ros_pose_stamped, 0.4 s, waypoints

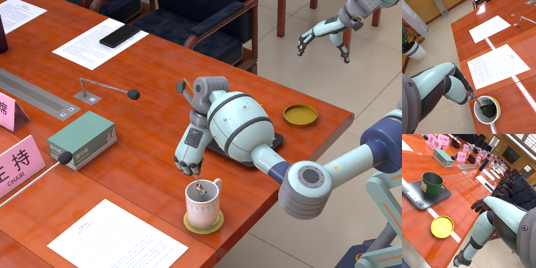R 465 -73 965, -1 0 -100, 97 26 -1, 96, tips 15 -21 117, 21 115 119, 4 116 120, -13 115 117. L 464 540 976, 14 -24 -96, 13 -96 25, 0, tips 16 -41 123, 17 -52 125, 7 -45 63, -10 -44 56. Camera -331 1417 2041, 51 -59 -63, -78 -62 -5
right_pose: {position: {x: 0.4649, y: -0.0731, z: 0.9651}, orientation: {x: -0.610, y: -0.793, z: 0.005, w: 0.002}}
right_gripper: {position: 0.0960}
right_thumb: {thumb_x: 0.0153, thumb_y: -0.0214, thumb_z: 0.1174}
right_index: {index_x: 0.0212, index_y: 0.1151, index_z: 0.1186}
right_middle: {middle_x: 0.0036, middle_y: 0.1156, middle_z: 0.1197}
right_ring: {ring_x: -0.0130, ring_y: 0.1154, ring_z: 0.1166}
left_pose: {position: {x: 0.4639, y: 0.5397, z: 0.9763}, orientation: {x: 0.988, y: 0.075, z: 0.060, w: 0.124}}
left_gripper: {position: 0.0000}
left_thumb: {thumb_x: 0.0163, thumb_y: -0.0407, thumb_z: 0.1234}
left_index: {index_x: 0.0174, index_y: -0.0524, index_z: 0.1248}
left_middle: {middle_x: 0.0065, middle_y: -0.0454, middle_z: 0.0630}
left_ring: {ring_x: -0.0102, ring_y: -0.0435, ring_z: 0.0557}

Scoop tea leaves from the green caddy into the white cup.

right_pose: {position: {x: 0.4649, y: -0.0732, z: 0.9652}, orientation: {x: -0.610, y: -0.793, z: 0.005, w: 0.002}}
right_thumb: {thumb_x: 0.0150, thumb_y: -0.0222, thumb_z: 0.1175}
right_index: {index_x: 0.0211, index_y: 0.1155, index_z: 0.1188}
right_ring: {ring_x: -0.0129, ring_y: 0.1146, ring_z: 0.1172}
left_pose: {position: {x: 0.4639, y: 0.5095, z: 0.9769}, orientation: {x: 0.997, y: 0.028, z: 0.074, w: -0.015}}
left_gripper: {position: 0.0003}
left_thumb: {thumb_x: 0.0193, thumb_y: -0.0579, thumb_z: 0.1162}
left_index: {index_x: 0.0197, index_y: -0.0345, index_z: 0.1165}
left_ring: {ring_x: -0.0102, ring_y: -0.0436, ring_z: 0.0558}
